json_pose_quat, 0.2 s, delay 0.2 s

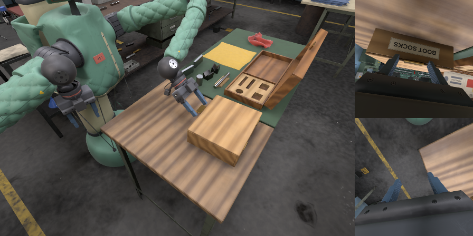R 409 -444 131, 0 0 -100, 46 89 0, 70. L 772 -190 85, 73 -16 -67, 22 98 0, 75. Base. Camera 905 -749 635, -26 63 -73, 93 37 -1
{"right": {"position": [0.409, -0.444, 0.131], "rotation": [0.000, 0.238, 0.971, 0.001], "gripper": 0.070}, "left": {"position": [0.772, -0.190, 0.085], "rotation": [0.405, 0.103, 0.908, -0.044], "gripper": 0.075}, "base": [0.000, 0.000, 0.000]}

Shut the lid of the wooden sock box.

{"right": {"position": [0.410, -0.444, 0.131]}, "left": {"position": [0.753, -0.186, 0.109]}}
